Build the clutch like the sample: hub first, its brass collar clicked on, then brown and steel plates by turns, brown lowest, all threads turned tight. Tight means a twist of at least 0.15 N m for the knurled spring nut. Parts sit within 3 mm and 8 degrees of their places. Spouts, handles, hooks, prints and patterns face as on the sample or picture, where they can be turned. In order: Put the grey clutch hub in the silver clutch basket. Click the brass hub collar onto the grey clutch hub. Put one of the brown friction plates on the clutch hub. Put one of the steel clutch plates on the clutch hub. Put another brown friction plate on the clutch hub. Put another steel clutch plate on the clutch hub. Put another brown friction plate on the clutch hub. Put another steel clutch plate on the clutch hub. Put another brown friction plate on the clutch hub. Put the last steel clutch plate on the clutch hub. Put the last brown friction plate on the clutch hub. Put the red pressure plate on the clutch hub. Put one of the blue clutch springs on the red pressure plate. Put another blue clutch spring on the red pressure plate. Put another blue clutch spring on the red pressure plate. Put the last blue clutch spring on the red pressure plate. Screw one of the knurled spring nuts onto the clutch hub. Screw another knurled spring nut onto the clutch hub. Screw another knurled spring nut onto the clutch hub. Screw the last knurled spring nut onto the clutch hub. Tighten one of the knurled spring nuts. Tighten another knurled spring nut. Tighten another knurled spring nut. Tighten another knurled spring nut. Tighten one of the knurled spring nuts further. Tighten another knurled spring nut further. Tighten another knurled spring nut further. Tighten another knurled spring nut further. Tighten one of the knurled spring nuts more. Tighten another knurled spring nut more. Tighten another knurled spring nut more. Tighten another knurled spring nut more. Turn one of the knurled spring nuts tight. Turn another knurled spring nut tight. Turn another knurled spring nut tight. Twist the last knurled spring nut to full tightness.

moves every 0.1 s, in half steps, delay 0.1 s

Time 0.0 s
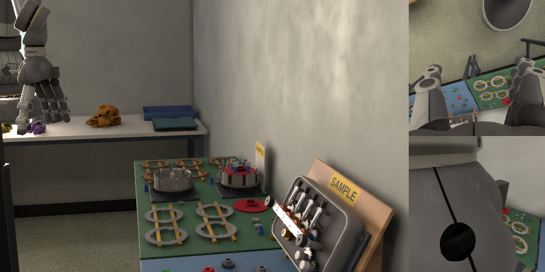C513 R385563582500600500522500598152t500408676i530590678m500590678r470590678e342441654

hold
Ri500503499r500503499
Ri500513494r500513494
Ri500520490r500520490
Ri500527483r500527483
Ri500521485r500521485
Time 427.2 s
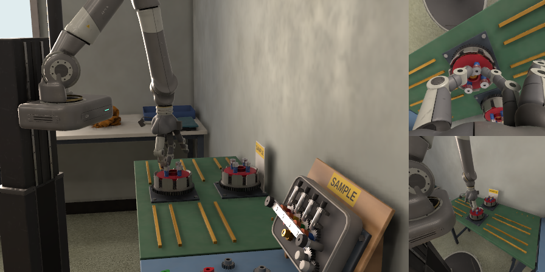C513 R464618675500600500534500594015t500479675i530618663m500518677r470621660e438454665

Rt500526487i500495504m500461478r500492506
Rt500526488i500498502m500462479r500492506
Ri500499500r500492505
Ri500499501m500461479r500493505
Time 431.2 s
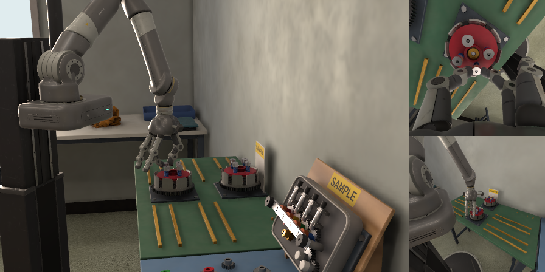C513 R464618675500600500420500441014t500480675i530601675m500517677r470596676e424463702

R500498498500504498500t500520491i500506497m500470485
R500498498500508498500t500507497i500502499m500489496
R500498496500508500500t500499500i500499501m500501500
R500496496t500498500m500502500
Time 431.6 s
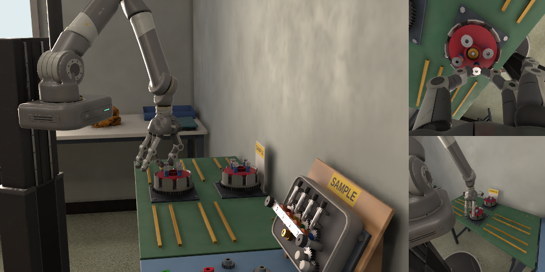C513 R463618675500600500417500444016t500478675i530604673m500518677r470596676e424462702

R500494498t500498500m500503500
R498492498500498500500t500501500m500499500
R498486500t500498500i500505497m500503500r500507497
R500482500500496500500t500497500
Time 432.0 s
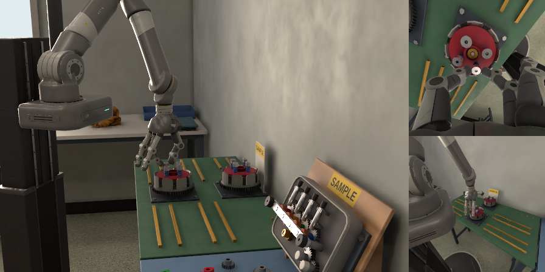C513 R464617675500600500417500444020t500476676i530601674m500520677r470596676e423462702

R500484500500478500500t500498500i500509494r500510494
R500490498500458500500i500513491m500502500r500512492
R500496498500436500500t500499500i500513491m500502500r500513491e506486473
R500500500500418500500i500512490r500515489
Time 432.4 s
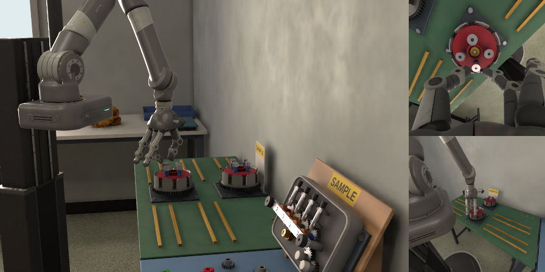C513 R464614675500600500432500426026t500474676i530613666m500523677r470609669e421459699

R500500500500410500500i500507494r500512491
R500498500500408500500i500505496r500509493
R502498500500408500500
R500500500500408500500i500505496
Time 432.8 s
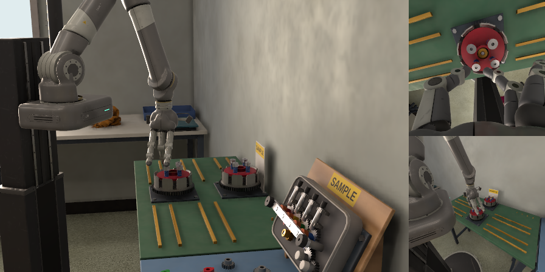C513 R463614675500600500496500400027t500473676i530621660m500524678r470624658e424455690

R500500500500408502500
R500500498500408502500
R502500500500410500500i500502498
R500500500500416500500
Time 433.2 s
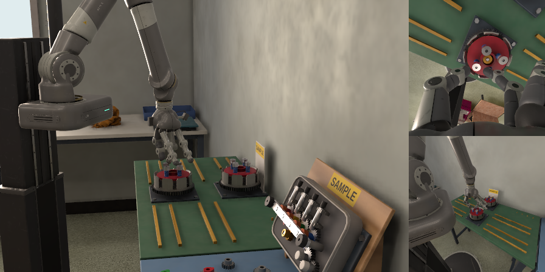C513 R464614675500600500563500422028t500473676i530623659m500524678r470625657e427453682

R500500500500430500500
R500500498500448500500
R500508498500472500500
R500518500500490500500
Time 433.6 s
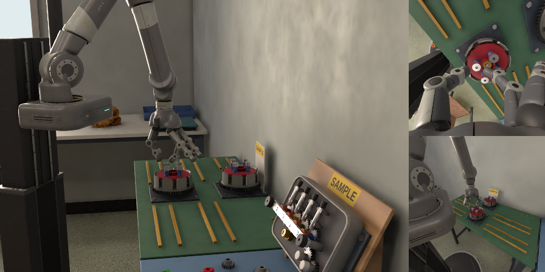C513 R464614675500600500592500461028t500473676i530623659m500524678r470625657e429452676

R500520502
R498518500500500500500
hold
R500502498
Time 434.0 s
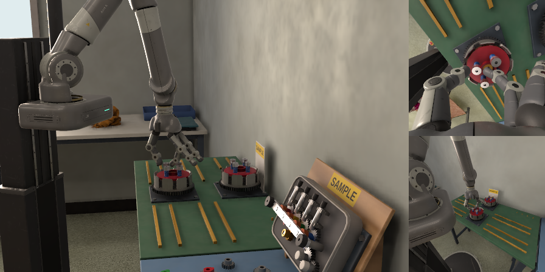C513 R464618675500600500593500463028t500473676i530623659m500524678r470625657e434454676

hold
hold
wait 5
R500500502
hold
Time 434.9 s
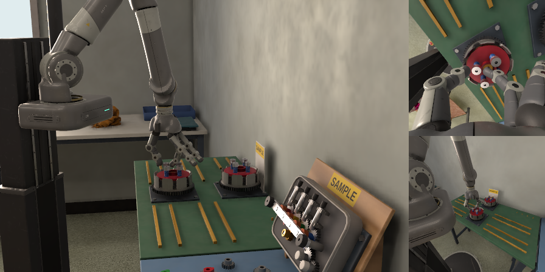C513 R464618675500600500593500463028t500473676i530623659m500524678r470625657e434455676

hold
hold
Rt500508500i500502498m500493500
Rt500503499m500496499
Rt500513496i500499501m500481493r500497502
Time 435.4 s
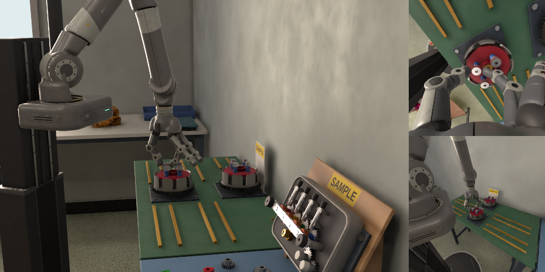C513 R464618675500600500593500463022t500476676i530622659m500521678r470625657e434455676

Rt500499500i500502498m500496500r500500499
Rt500510497i500501499m500486496r500499501
Rt500522491i500498502m500469485r500494505
Rt500532484i500494505m500456473
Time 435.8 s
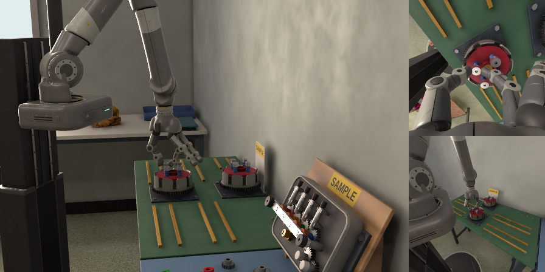C513 R464618675500600500593500463017t500478675i530621660m500518677r470624658e434455676

Ri500492506r500492506
R500498500t500532484i500491506m500456473r500492506
Ri500493505r500492505
Ri500492505r500492505
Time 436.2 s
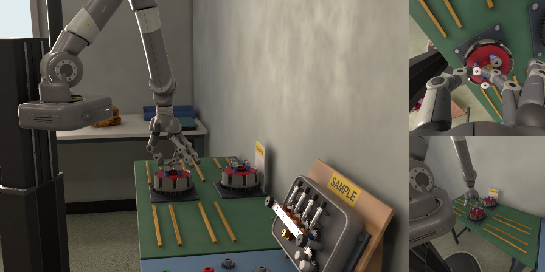C513 R464619675500600500593500463015t500480675i530611668m500517677r470613666e434455676

Ri500492505r500492505
Rr500492505
R502498500500506500500i500495503r500492505
R502498500500518500500i500496502r500493504
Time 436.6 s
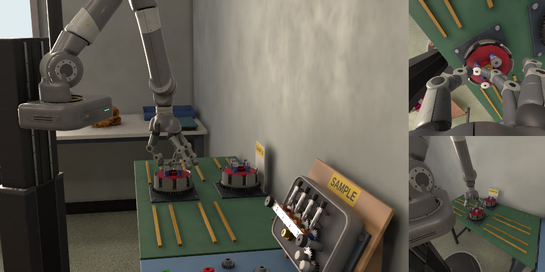C513 R464619675500600500593500462014t500480675i530604672m500517677r470603673e434455676

R500498500502530500500
R500498500502540500500
R502498498500548500500t500530485i500497501
R502498500500550502500
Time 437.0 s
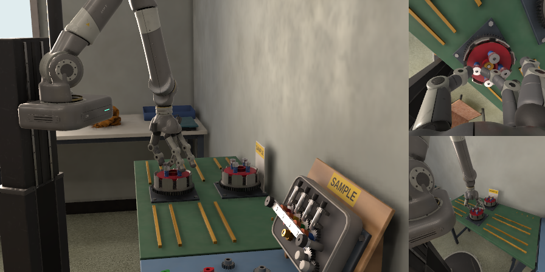C513 R464619675501600500580500440013t500480675i530600674m500517677r470598676e434455677

R500498500500548502500i500497501r500499500
R500498498500548500500i500497501
R500498498500544500500e492504523
R500498498500538500500r500498501
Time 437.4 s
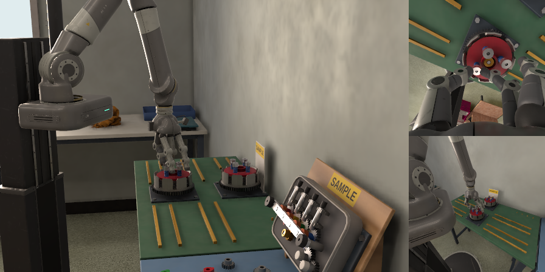C513 R464618675500600500553500415013t500480675i530595676m500517677r470596676e432456681

R500498498500526500500
hold
hold
R500498498500512500500
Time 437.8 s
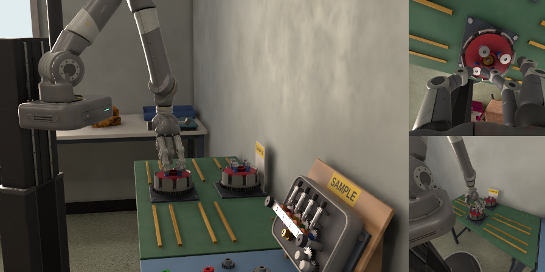C513 R464618675500600500540500408013t500480675i530595676m500517677r470595677e431456684

R500498498500526500500
R500498498500536500500
R500498498500542500500
R500500498500546500500
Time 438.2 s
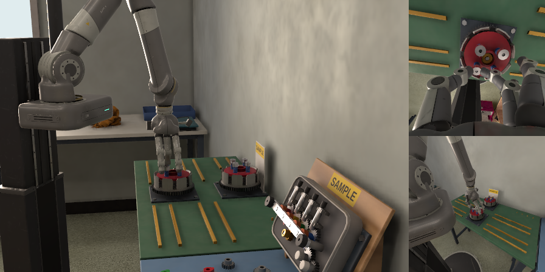C513 R464618675500600500521500402013t500480675i530595676m500517677r470594677e430457686

R500500498500546500500
R500498498500540500500
R500498498500530500500
R500498498500518500500
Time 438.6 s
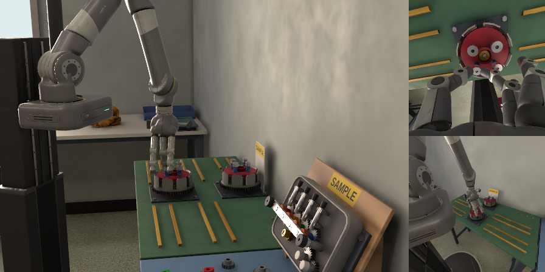C513 R464618675500600500490500401013t500480675i530595676m500517677r470594677e429458690

hold
hold
R500500496500512500500
R500498496500526500500
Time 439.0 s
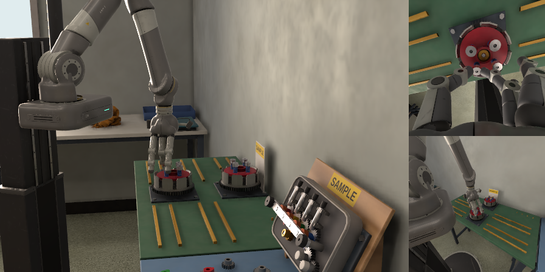C513 R464618675500600500484500401013t500480675i530595676m500517677r470594677e429458691

R500498498500536500500
R500500498500544500500
R500498496500546500500
R498498496500546500500
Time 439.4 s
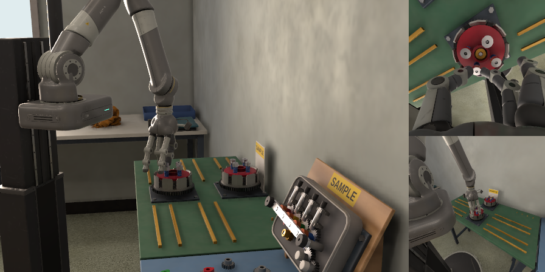C513 R464618675500600500458500409013t500480675i530595676m500517677r470594677e427459694

R498500496500540500500
R498500496500530500500
R498498496500518500500
hold
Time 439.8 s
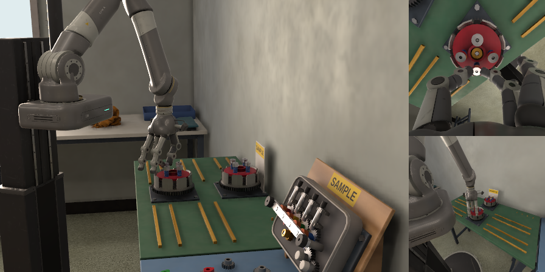C513 R464618675500600500436500423013t500480675i530595676m500517677r470594677e426460697

hold
R498498496500506500500
R500498496500512500500
R498500498500518500500
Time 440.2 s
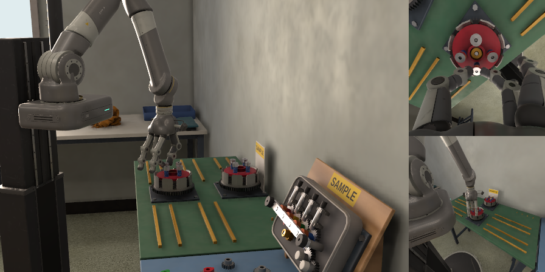C513 R464618675500600500434500425013t500480675i530595676m500517677r470594677e426461698

R498500498500520500500
R498498496500518500500
R498498496500514500500
hold
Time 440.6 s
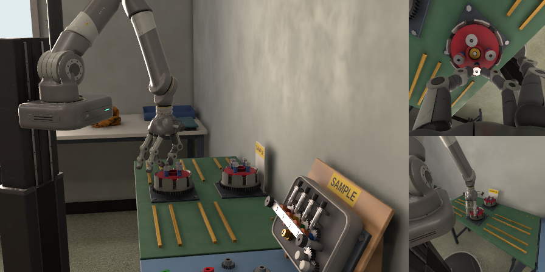C513 R464618675500600500425500434013t500480675i530595676m500517677r470594677e425461699

hold
R498498498500506500500t500523489m500465481
R498498498500510500500t500508497m500487495
R498498498500510500500t500499500m500501500
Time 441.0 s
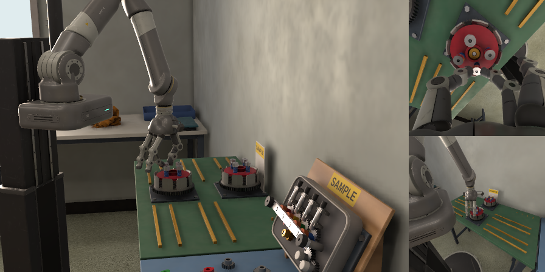C513 R464618675501600500423500437014t500480675i530595676m500517677r470594677e425461700

Rt500498500m500502500
R500494498t500498500m500503500
R500490498500498500500t500501500m500499500
R500484498t500499500m500501500
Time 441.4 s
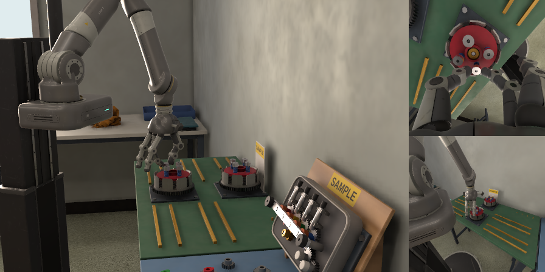C513 R464617675501600500421500439020t500477675i530595676m500520677r470594677e424461700

R498482500500496502500
R500484502500478500500i500509496m500503500r500509496
R502492500500454500500t500498500i500517491m500504500r500517491
R500498498500430500500i500517490m500503501r500521487
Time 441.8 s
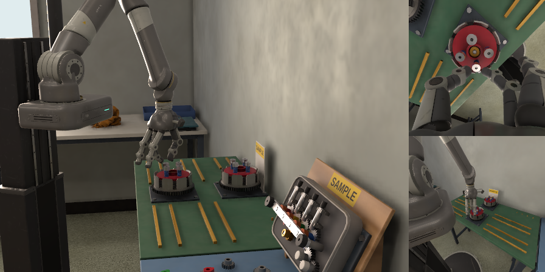C513 R463614675500600500426500433021t500476675i530597675m500520677r470597676e421458699

R502498500500414500500t500498501i500516489m500502501r500517488
R500498500500408500500i500514490m500502501r500511491
R500500500500404500500i500511492m500501500r500509493
R500500500500404500500t500499500i500506495r500506495
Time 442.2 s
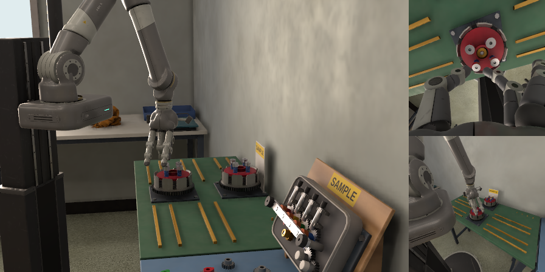C513 R463614675500600500488500401027t500474676i530621660m500524678r470619661e424455690

R500498500500404502500
R500500500500404502500i500502498e511494469
R500500500500406500500
R500500500500408500500
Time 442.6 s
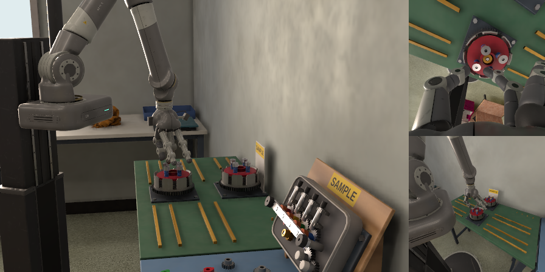C513 R464614675500600500552500414028t500473676i530622659m500524678r470624658e427453682

R500500500500412500500
R502500500500426500500
R500500500500444500500
R500508500500466500500
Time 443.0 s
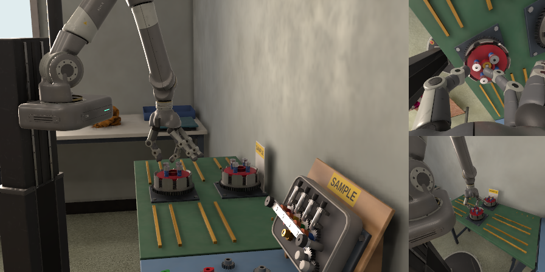C513 R464614675500600500595500469028t500473676i530622659m500524678r470624657e429452676

R498518500500486500500
R500520500
R500518500
hold
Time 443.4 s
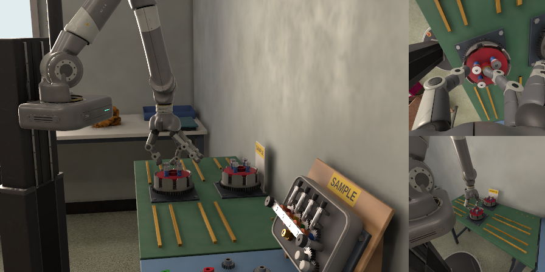C513 R464618675500600500598500480028t500473676i530622659m500524678r470624657e433454674

R500502498
hold
hold
hold
hold
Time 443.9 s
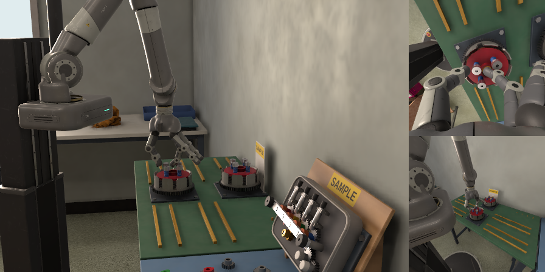C513 R464618675500600500598500480028t500473676i530622659m500524678r470624657e435454674

hold
R500500502
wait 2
Rt500505500i500502498m500496500
Rt500508500m500493500
Rt500508497i500501499m500488496r500498502
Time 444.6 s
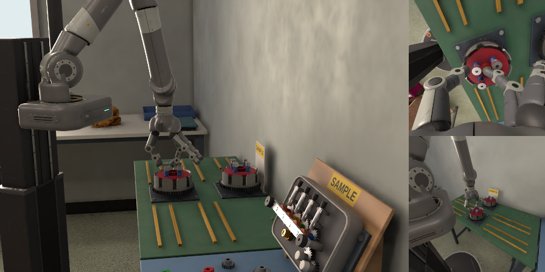C513 R464618675500600500598499480027t500474676i530622659m500524678r470624657e434455674

Rt500519492i500498501m500472487r500494505
Rt500529486i500495504m500458476r500493506
Rt500531484i500493505m500456473r500492506
Ri500495504r500492506
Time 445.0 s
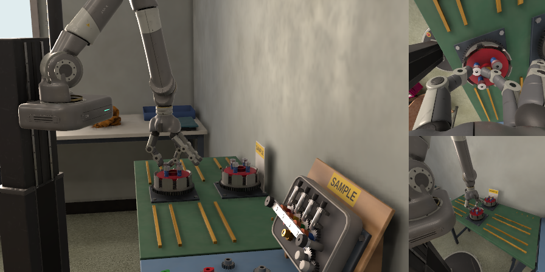C513 R464619675500600500598500480015t500479675i530616664m500517676r470619662e435455674

Ri500497502r500492506
Ri500499501r500492505
Rm500456474r500492505
Ri500497502r500493504
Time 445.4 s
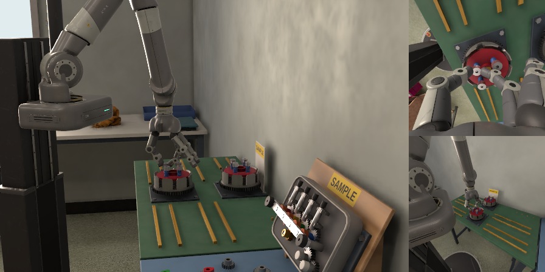C513 R464619675500600500598499480014t500480675i530610669m500517676r470610669e435455674

Ri500498501r500492504
hold
Ri500499501r500494503
R500496500i500496502r500494503
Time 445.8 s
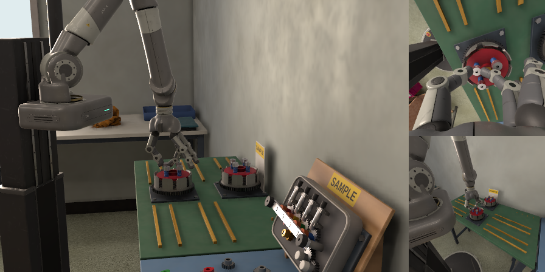C513 R464619675501600500598499480014t500480675i530607671m500517676r470600674e435455674

Ri500497502
hold
Ri500498501
Ri500499500
R500496500500508502500
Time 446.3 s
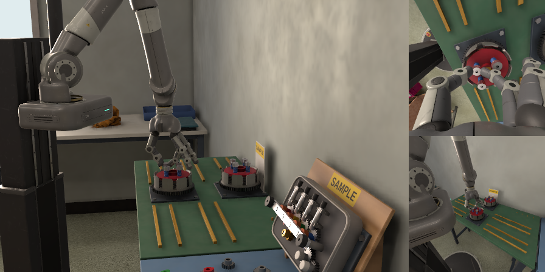C513 R464619675501600500598499480014t500480675i530604673m500517676r470595676e435455674

R500496500500520502500i500498501
R500496498500532500500i500496502
R500496498500542500500
R500496498500548500500
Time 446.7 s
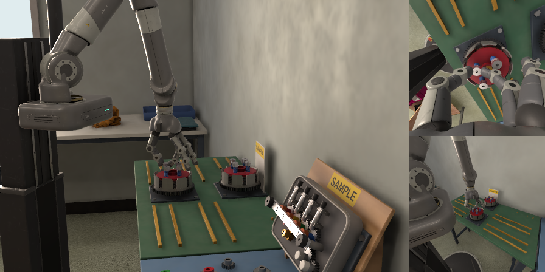C513 R464619675500600500595500468015t500480675i530601674m500518677r470595676e434455675

R502496500500550500500i500498501
R502496502502550500500
R502496502502550500500
R504498502500544500500
